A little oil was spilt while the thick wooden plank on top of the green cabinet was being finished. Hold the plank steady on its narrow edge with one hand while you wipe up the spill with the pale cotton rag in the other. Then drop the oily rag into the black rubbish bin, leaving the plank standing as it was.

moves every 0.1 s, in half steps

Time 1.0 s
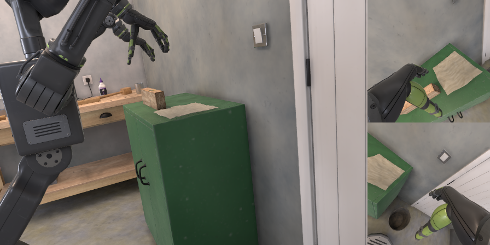C514 R470498505499600500593500536096t515488623i521606624m504606625r487607622l472604602e472454422 L448505603499600499407499464096t515512623i521394624m504394625r487393622l472396602e357487590

R499498497 L499498497
hold
L497500501500498500500
L493502508498496499500
L488506515497494497500e490518503
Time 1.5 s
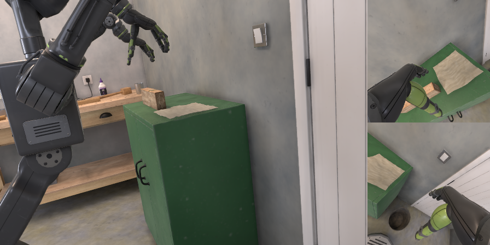C514 R470498505499600500593500536096t515488623i521606624m504606625r487607622l472604602e472454422 L447506604500600498408499462096t515512623i521394624m504394625r487393622l472396602e356488590

L484512519497492497500e484524502
L482518523496490499500e488526504
L483522526494488498500e491532505
L485528526493486497500e489542506
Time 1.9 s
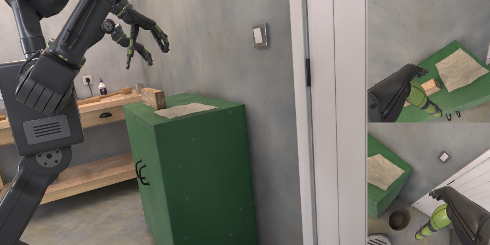C514 R470498505499600500593500536096t515488623i521606624m504606625r487607622l472604602e472454422 L444511610502600494411499455096t515512623i521394624m504394625r487393622l472396602e354494591

L488534525491488496500e491548507
L494538521491488496500e499548508
L500542515490490498500e505548509
L509544510492492499500
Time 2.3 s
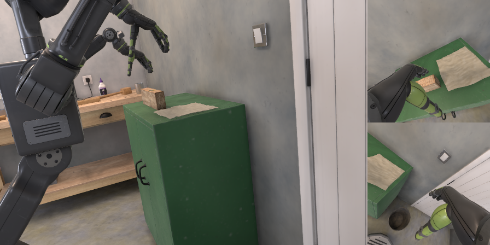C514 R470498505499600500593500536096t515488623i521606624m504606625r487607622l472604602e472454422 L443519614505599488415498448096t515512623i521394624m504394625r487393622l472396602e353505593

L519544506492494499500e522550511
Re499498502 L531542497492496499500e530544510
L541538488494498500500e538542513
L550530481497502501500e547536512
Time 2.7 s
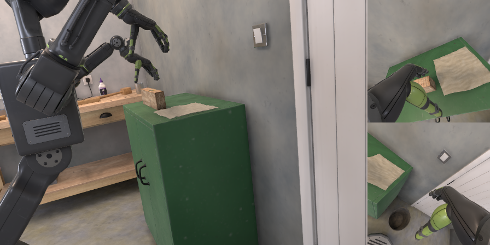C514 R470498505500600500593500536096t515488623i521606624m504606625r487607622l472604602e472454422 L449529614506598482416495446096t515512623i521394624m504394625r487393622l472396602e360515595

L555526476499504502500e552530510
L559516470502506501500e555520509
L561510466504506501500e555510507
L562500464508506501500e556502505
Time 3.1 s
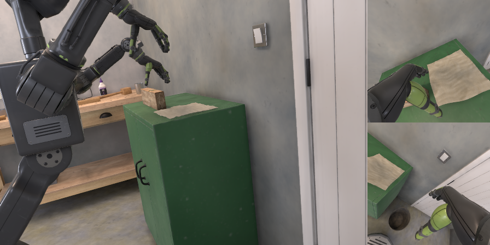C514 R470498505499600500593500536096t515488623i521606624m504606625r487607622l472604602e472454422 L464534607503598483414494450096t515512623i521394624m504394625r487393622l472396602e372520597

L558494463510508502500e552494504
L551488464510508502500e553490502
L546484466513506501500e549486500
L542482469513504501500e541484499
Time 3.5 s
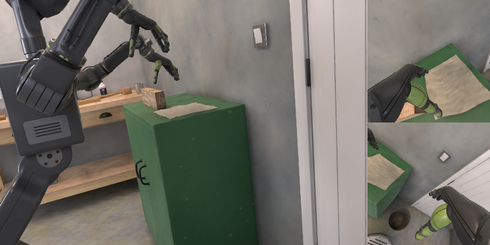C514 R470498505499600500593500536096t515488623i521606624m504606625r487607622l472604602e472454422 L476532600501600492411497454096t515512623i521394624m504394625r487393622l472396602e384518597

L535482471511504500500e538484498
L529482477511504500500e529482498
L523484481509504499500e518486498
L514488486507502498500e516494498
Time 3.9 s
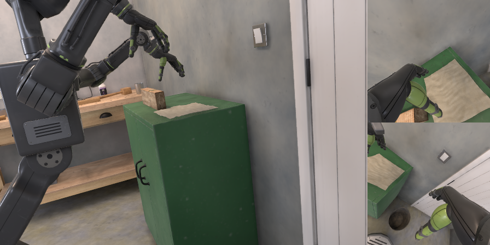C514 R470498505499600500593500536096t515488623i521606624m504606625r487607622l472604602e472454422 L482528596501600499410500456096t515512623i521394624m504394625r487393622l472396602e391514597

L508490490504500500500e509494499
hold
hold
hold
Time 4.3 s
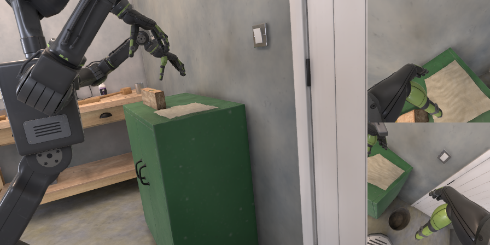C514 R470498505499600500593500536096t515488623i521606624m504606625r487607622l472604602e472453422 L483528596501600500410501456096t515512623i521394624m504394625r487393622l472396602e392513597

hold
hold
L498496495
L498494495
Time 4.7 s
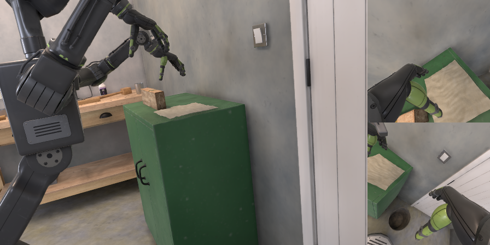C514 R470498505499600500593500536096t515488623i521606624m504606625r487607622l472604602e472453422 L482528596501600500410501456096t515512623i521394624m504394625r487393622l472396602e392513597

L498494495
hold
hold
L499502497t500499500i500501500m500501500r500501500l500501500
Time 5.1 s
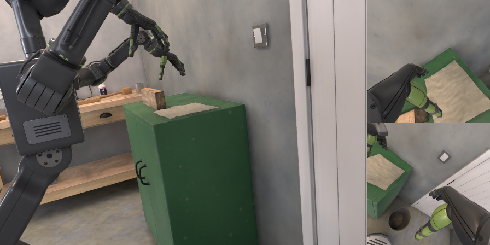C514 R470498505499600500593500536096t515488623i521606624m504606625r487607622l472604602e472453422 L482528595501600500410501456096t515512623i521394624m504394625r487393622l472396602e392513597

L501518496t500489501i500512501m500512500r500512500l500509505
L505540498t500491501i500513501r500512500l500508504
L510562497t500493501i500506500m500510500r500510500
L512580498t500497500m500499500r500504500l501504502
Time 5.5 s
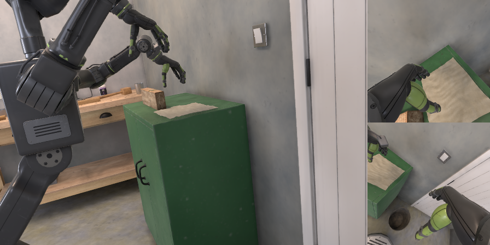C514 R470498505499600500593500536096t515488623i521606624m504606625r487607622l472604602e472453422 L484539595501600500410501456081t515502624i521406625m504406625r488406622l473406608e391516597

L510586497t500491501i500503501m500501500
L505584498t500497500i500502500m500502500l500499500
L501578496t500494501i500505501
L501564496t500502500i500498500m500501500
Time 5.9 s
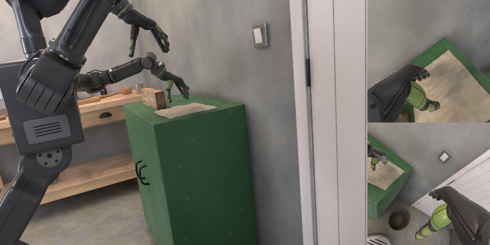C514 R470498505499600500593500536096t515488623i521606624m504606625r487607622l472604602e472454422 L485557595501600500410501456073t515496625i521409626m504407625r488407622l473407608e389522597

L500546496i500499500m500501500
L499532497
L499516497t500501499
hold
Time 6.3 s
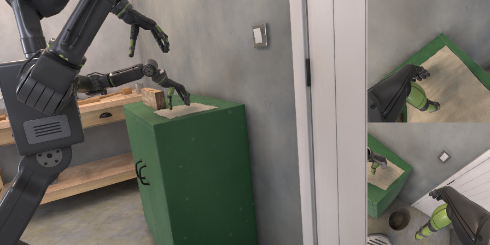C514 R470498505499600500593500536096t515488623i521606624m504606625r487607622l472604602e472453422 L485563595501600500410501456076t515499625i521408626m504408625r488407622l473407608e388525596

hold
hold
hold
L499502497
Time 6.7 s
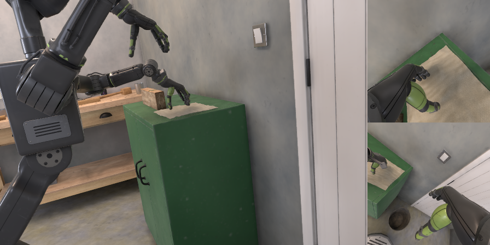C514 R470498505499600500593500536096t515488623i521606624m504606625r487607622l472604602e472453422 L485563595501600500410501456076t515499624i521408626m504408625r488407622l473407608e387525596

L499506497
L499508497
L499508497
L499508497
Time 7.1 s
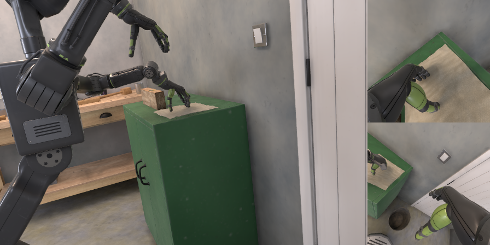C514 R470498505499600500593500536096t515488623i521606624m504606625r487607622l472604602e472454422 L485566595501600500410501456076t515499624i521408626m504408625r488407622l473407608e387525596

L499508497
L499510497
L499510497
L499508497
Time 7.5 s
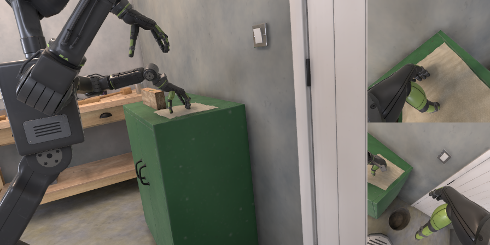C514 R470498505499600500593500536096t515488623i521606624m504606625r487607622l472604602e472453422 L485568595501600500410501456076t515499624i521408626m504408625r488407622l473407608e387526596

L499498497
hold
Lm500499500
hold
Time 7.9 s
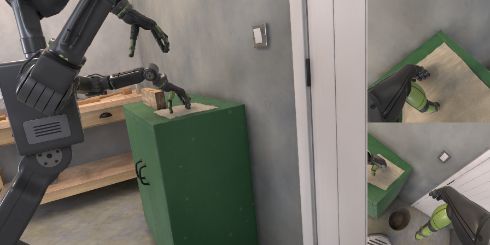C514 R470498505499600500593500536096t515488623i521606624m504606625r487607622l472604602e472454422 L486568595501600500410501456076t515499624i521408626m504408625r488407622l473407608e387526596

hold
Lt500500501
hold
L503498499
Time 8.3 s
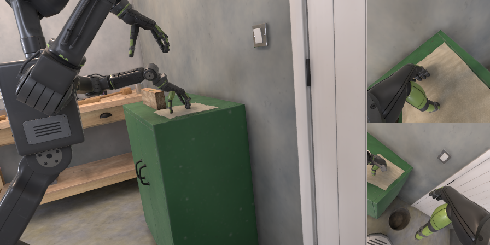C514 R470498505499600500593500536096t515488623i521606624m504606625r487607622l472604602e472454422 L485568595501600500410501456076t515499625i521408626m504407625r488407622l473407608e387526596

L508502501
L522502509t500499500
L539502516m500501500r500505500l500503501
L552502521t501490501i500504500m500503500
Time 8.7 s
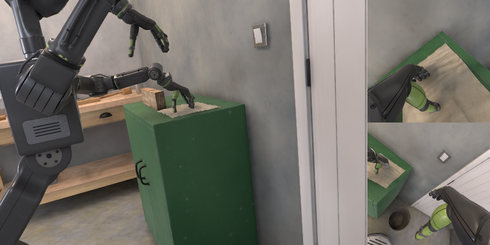C514 R470498505500600500593500536096t515488623i521606624m504606625r487607622l472604602e472454422 L492568598500600500410500456077t515500625i521408626m504408625r488410622l473410609e392527595

L558502521t501482501i500509501m500505500r500504500
L560502522t501482500i500508500m500504500r500502500l499500500
L556502522t500504499i500496499m500497500r500498500l499498499
L546502518t500511499r500495500l499493498
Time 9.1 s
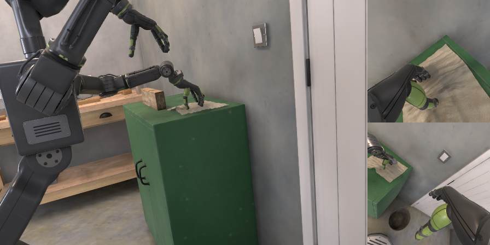C514 R470498505499600500593500536096t515488623i521606624m504606625r487607622l472604602e472454422 L503568602500600499410500456061t515489625i521414626m504412625r488412622l473413610e405529592

L535502514t500513499
L520502508t501507499i500498500
Lt501503499
Lm500498500
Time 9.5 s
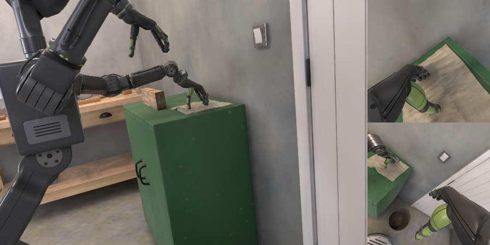C514 R470498505499600500593500536096t515488623i521606624m504606625r487607622l472604602e472453422 L508568604500600500410500456080t515503624i521408625m504409625r488407622l472407608e410529590

Lt501499500
L499500497i500499500m500497500r500499500l500498499
L496482500t501498501m500497501
L490458503t501498501
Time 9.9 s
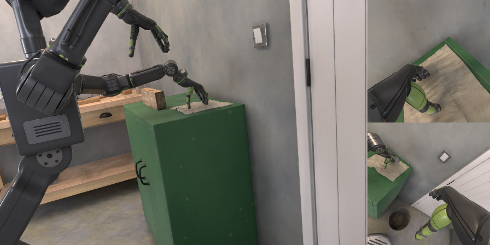C514 R470498505499600500593500536096t515488623i521606624m504606625r487607622l472604602e472453422 L508567605500600500410500456081t515503624i521407625m504406625r488406622l473408608e409528590

L482428508501502498500t500497501m500500501
L475406509m500501500e487460512
L463400518502502501500t499499500m500502499
L452404524
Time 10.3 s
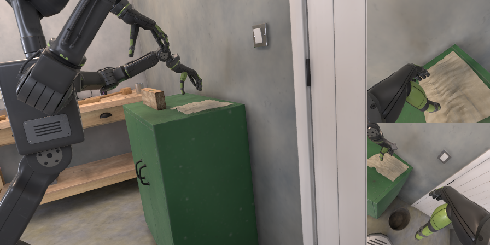C514 R470498505499600500593500536096t515488623i521606624m504606625r487607622l472604602e472453422 L501547608501600501410501457078t515500625i521407625m504407625r488406622l473408608e406521593

L437424533499504502500
L423444543
L414468548500504500500
L409488550
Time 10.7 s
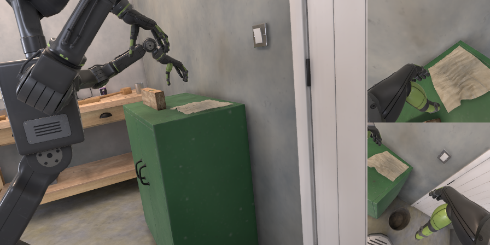C514 R470498505499600500593500536096t515488623i521606624m504606625r487607622l472604602e472453422 L487537617501600500409501460078t515500624i521407625m504407625r488406622l473408608e394517596

L409502550499502502500
L407508551499502502500
L416510544500504500500
L426508540
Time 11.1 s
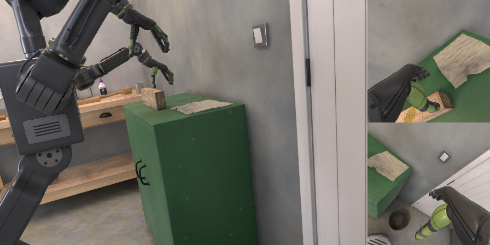C514 R470498505499600500593500536096t515488623i521606624m504606625r487607622l472604602e472453422 L465539630501600500407501462078t515500624i521407625m504407625r488406622l473408608e376516598

L445506530
L460502521499502502500
L477500510
hold
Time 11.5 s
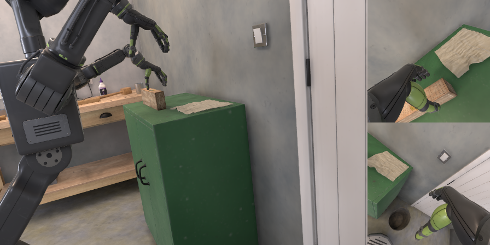C514 R470498505499600500593500536096t515488623i521606624m504606625r487607622l472604602e472453422 L458540634500600500407500463078t515500624i521407625m504407625r488406622l473408608e369515597

hold
hold
hold
L498510499i500501500m500501500r500504500l499501500
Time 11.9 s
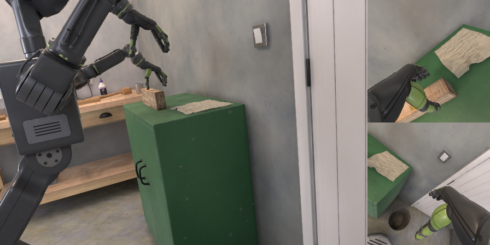C514 R470498505499600500593500536096t515488623i521606624m504606625r487607622l472604602e472453422 L458540634500600500407500463078t515500624i521407625m504407625r488406622l473408608e369515597

L497524501t500491501i500505501m500503501
L496538500t500496500i500504500
L497544501t500490500i500506500m500503500
L498544499t500501500i500500499m500501500
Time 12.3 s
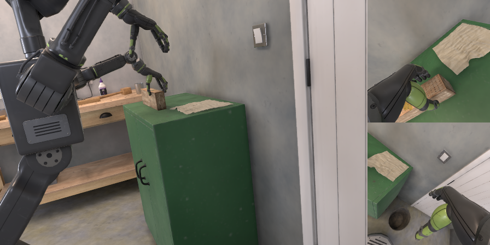C514 R470498505499600500593500536096t515488623i521606624m504606625r487607622l472604602e472453422 L457550635500600500407500463065t515492625i521413625m504410625r488410622l473412610e367516597

L499536497t500502500i500499500
L499526497
L499518497
hold
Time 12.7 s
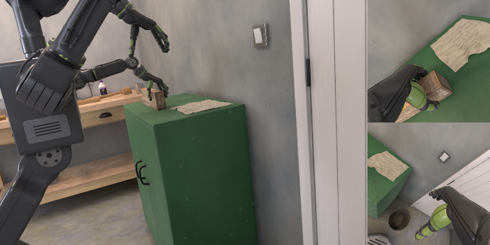C514 R470498505499600500593500536096t515488623i521606624m504606625r487607622l472604602e472453422 L457556635500600500407500463070t515495625i521411626m504410626r488410622l473412610e366517596

L499500497
hold
hold
Lt500490500i500511500m500512500r500512500l500509500
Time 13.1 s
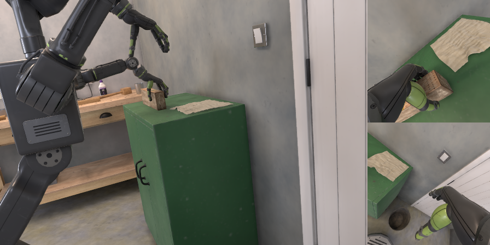C514 R470498505499600500593500536096t515488623i521606624m504606625r487607622l472604602e472453422 L457556635500600500407500463069t515495625i521411626m504411626r488411622l473412610e366517596

hold
Lt500491500i500511500m500512500r500512500l500508499
Lt500491500r500505500l499500499
Li500505500m500505500r500505500l500503500
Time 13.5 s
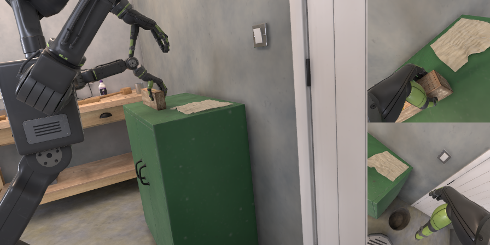C514 R470498505499600500593500536096t515488623i521606624m504606625r487607622l472604602e472453422 L457556635500600500407500463046t515485625i521424626m504424626r488424622l472421609e366517596

Lt501493499i500504499m500502499r500505500l500505500
Lt502480496i500511498m500506498r500504499
Lt503467491i499517496m500509497r500505499
Lt502469492i499515497r500505499l500501500
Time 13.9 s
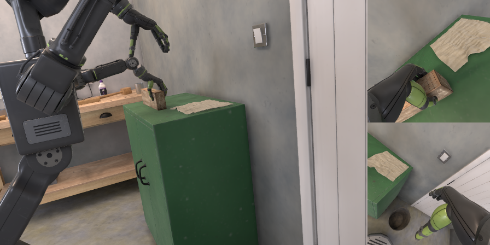C514 R470498505499600500593500536096t515488623i521606624m504606625r487607622l472604602e472453422 L457556635500600500407500463043t515483625i521425625m504425625r487425622l473425609e366517596

Lt502469491i499518496m500512497
L497496497t502472493i500517497m500511498
Lt502475494i500516497m500510498r501504499
Lt501477495i500514498m501509498
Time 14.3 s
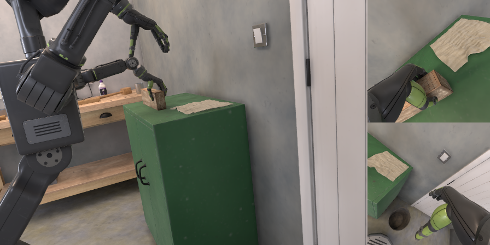C514 R470498505499600500593500536096t515488623i521606624m504606625r487607622l472604602e472453422 L457556635500600500407500463043t515484625i521426625m504425626r488425622l473425609e366516596

Lt501481496i500511498m501508498r500503499
Lt500483497i500509498m500506498r500502500
Lt500486498i500508499m500506499
Lm500505499
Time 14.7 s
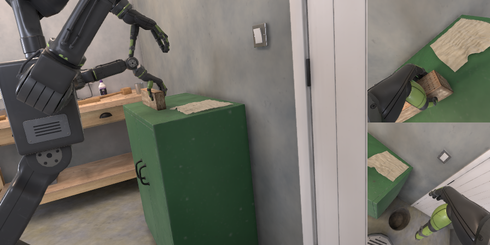C514 R470498505499600500593500536096t515488623i521606624m504606625r487607622l472604602e472453422 L457556635500600500407500463044t515485625i521426625m504426625r488425622l473425609e366516596

Lt500483498
R500502500502500501500t500506501i500494501m500493500r500493500l500495503 L500498496t501482497
R503514514507500503500t500512501i500488501m500488500r500488500l500491505 L501498487500502500500t501483497
R505530532513500505500t500512501i500487501m500488500r500488500l501491504 L501498477500504500500
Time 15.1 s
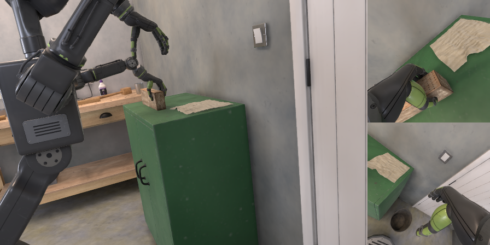C514 R471500508498600504593500536085t515497624i521596626m504597625r488597622l472598606e473454423 L457556634500600500407500464044t515485624i521426626m504426626r488425622l472425609e365516596

R509548549520500508500t500505500i500496500m500495500r500495500l501496502 L503500460500506500500
R511558560527500508500t500501500r500496500l500497501 L505498444500508500500
R512564563529500509500t500508501i500496500m500498500r500498500 L511498425498508499500t501483497i500509498m500506498
R511564565528500511500t500501500i500501500m500499500 L513500413498508499500t501482497r500503499
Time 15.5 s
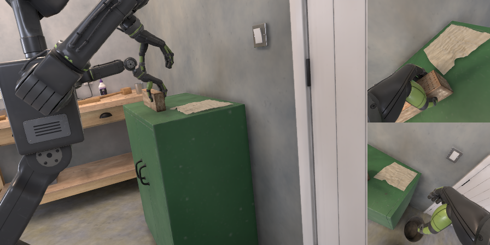C514 R473513522491597522593500536074t515503625i521591626m504593625r488592622l472593608e479462428 L458556623500600500405501468044t515485624i521426626m504426625r488425622l472425609e362515596

R513562565528500511500t500509500i500497500m500497500 L518500410
R512562567530500510500t500498500i500501500m500499500 L525498411t501480497i499510498
R512564567530502510500t500507500i500495500m500497500 L531498416497498501500t502478496m501506499r500502500
R510564566529502509500t500496500i500500499m500499500 L536500420497496501500i500511498m501507499
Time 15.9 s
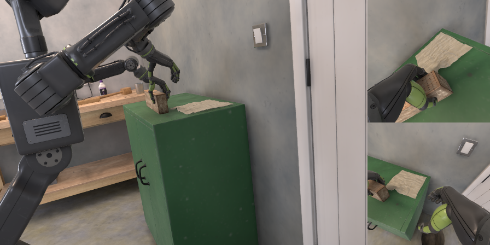C514 R476527538484589542594500535068t515507625i521590626m504591625r488592622l472593608e486473436 L464556606500600500405500468044t514485624i520426625m504426625r487425622l472425609e364516596

R512564567529500509500 L534498425500496500500e536512506
R512562567529500509500i500502500m500501500 L530498435e535504505
R512564567530500512500 L525498443498498499500t503479496i500510498e531504504
R511562565528500511500 L521500452498498499500e527510502
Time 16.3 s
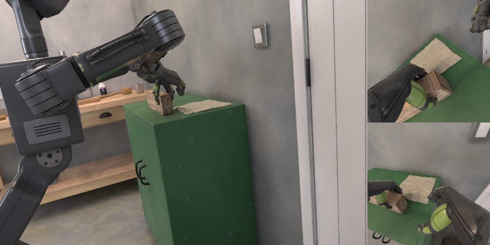C514 R478539552478579557593501536074t515503625i521592625m504591625r488592622l472593608e490489444 L469556595500600500406500466044t514485624i521426625m504426626r487425622l472425609e371518597

R509556558525502508500 L514500465
R509544549521502506500 L508498473t503480497m500506499
R506532535517500505500
R504522523512500503500 Li500509498m500506498
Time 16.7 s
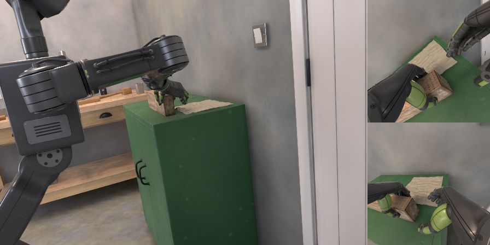C514 R480550565473567569593500536074t515503625i521591625m504591625r488592622l472593608e491504450 L471556590500600500406500465044t515485624i521426625m504426626r487426622l473425609e374519597

R503510510506502502500
L500500496t502481497
Lt502480497
Lt502479496i500510498
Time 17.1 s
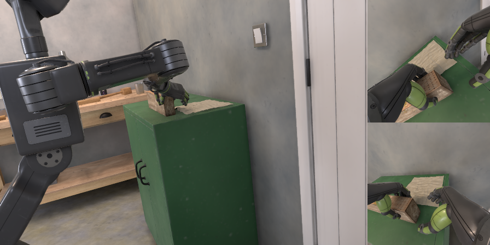C514 R480551566473566570594500535074t515503625i521591625m504591625r488592622l472593608e490506451 L472556590500600500406500465044t515485624i521426625m504426625r487426622l473425609e374519597

Lt502478496r501503499
Li500511498
R499496497
R498494495 Lm500507498r500502500
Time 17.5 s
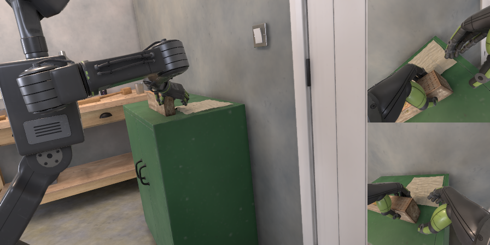C514 R480551566473566570594501535074t515503625i521591625m504591625r488592622l472593608e490506451 L472556590500600500406500465044t515485624i521426625m504426625r488426621l473425609e374519597

hold
L499498497
hold
L499498497500498500500
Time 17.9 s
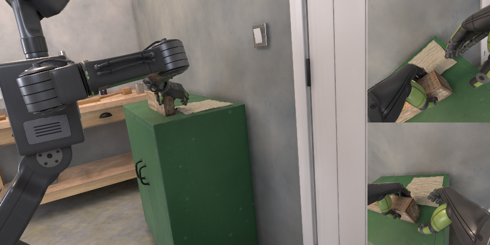C514 R480551565473566570594500535074t515503625i521591625m504591625r488592622l472593608e490506450 L472556590500600500406500465044t515485624i521426625m504426625r488426622l473425609e374519597

hold
hold
R499498497
hold
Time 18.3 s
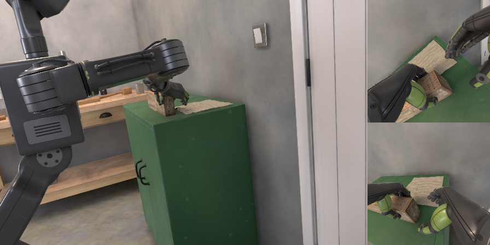C514 R480551565473566570594500535074t515503625i521591625m504591625r488592622l472593608e490506450 L472556590500600500406500465044t515485624i521426625m504426625r488426622l473425609e374519597

hold
hold
hold
hold
